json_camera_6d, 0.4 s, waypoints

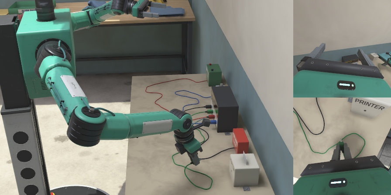R 182 238 1568, 33 76 56, 46 39 -80, 13. L 63 -411 1955, 95 17 -26, -31 54 -78, 110. Camera 993, -4 -89 -45
{"right": {"position": [0.182, 0.238, 1.568], "rotation": [0.823, -0.523, 0.221, 0.462, 0.392, -0.796], "gripper": 0.013}, "left": {"position": [0.063, -0.411, 1.955], "rotation": [-0.006, -0.826, -0.564, -0.314, 0.537, -0.783], "gripper": 0.110}}

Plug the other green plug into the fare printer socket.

{"right": {"position": [0.231, 0.275, 1.544], "rotation": [0.929, -0.333, -0.161, 0.008, 0.453, -0.892], "gripper": 0.000}, "left": {"position": [0.063, -0.410, 1.955], "rotation": [-0.006, -0.826, -0.564, -0.314, 0.537, -0.783], "gripper": 0.110}}
